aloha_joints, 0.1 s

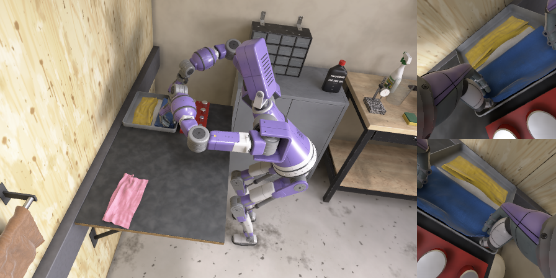R joints -17 133 47 98 100 -61 45, 554 -238 936, -29 0 -96, 96 -2 -29, 15, tips 15 31 124, 21 62 126, 4 62 125, -12 63 122. L joints 123 12 -77 83 69 -95 65, 561 -38 936, -29 1 -96, -96 3 29, 15, tips 15 -32 124, 21 -62 125, 4 -62 126, -13 -62 122. Torso joints 319. Base. Camera 358 1168 1980, -1 -73 -69, -99 -8 9
[2.151, 0.215, -1.339, 1.441, 1.212, -1.663, 1.139, 0.15, 0.015, -0.032, 0.124, 0.021, -0.062, 0.125, 0.004, -0.062, 0.126, -0.013, -0.062, 0.122, -0.301, 2.320, 0.826, 1.718, 1.741, -1.065, 0.789, 0.16, 0.015, 0.031, 0.124, 0.021, 0.062, 0.126, 0.004, 0.062, 0.125, -0.012, 0.063, 0.122, 0.319, 0.000, 0.000, 0.000]

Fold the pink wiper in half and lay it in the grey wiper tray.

[2.155, 0.214, -1.337, 1.440, 1.214, -1.666, 1.138, 0.15, 0.015, -0.031, 0.124, 0.021, -0.061, 0.125, 0.004, -0.062, 0.126, -0.013, -0.062, 0.122, -0.296, 2.320, 0.827, 1.723, 1.742, -1.069, 0.792, 0.16, 0.015, 0.031, 0.124, 0.021, 0.062, 0.126, 0.004, 0.062, 0.125, -0.012, 0.063, 0.122, 0.319, 0.000, 0.000, 0.000]
